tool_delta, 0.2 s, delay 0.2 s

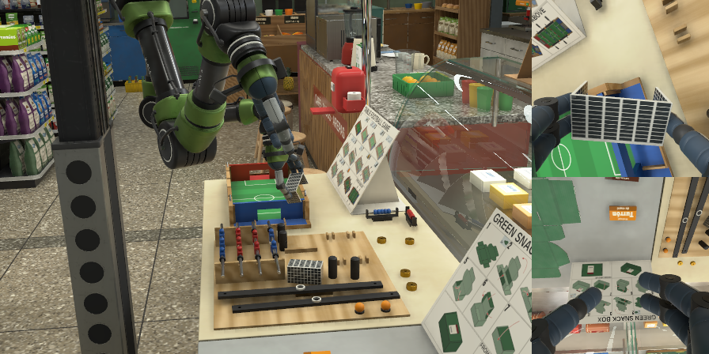R 21 280 1064, 34 94 5, -15 0 99, 36, tips 0 -27 145, 12 26 147, -12 26 147. L 57 611 1824, 38 88 29, -32 42 -85, 78, tips 0 47 145, 12 -48 147, -12 -48 146. Base. Camera 1559, -1 31 95, 100 4 0

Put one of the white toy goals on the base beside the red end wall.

R500500500500500500499t500500500i500500500m500500500 L455423510509507528486t500481499i500516500m500517499 B500500500
